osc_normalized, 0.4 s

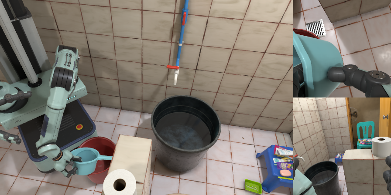R 559 -105 991, 50 85 -19, 82 -53 -21, 152, tips 0 -92 177, 15 90 178, -15 90 178. L 550 -27 398, 20 23 -95, 56 -83 -8, 0, tips 0 -11 158, 15 -34 180, -15 -28 179. Camera 1227 -21 1644, -54 40 -74, 58 82 1

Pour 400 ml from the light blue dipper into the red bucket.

[0.000, 0.000, 0.000, 0.000, 0.000, 0.000, -1.00, 0.000, 0.000, 0.000, 0.000, 0.000, 0.000, 0.000, 0.000, 0.000, -0.021, 0.021, 0.058, -0.105, -0.100, 0.004, 1.00, 0.000, 0.000, 0.000, 0.000, 0.000, 0.000, 0.000, 0.000, 0.000]
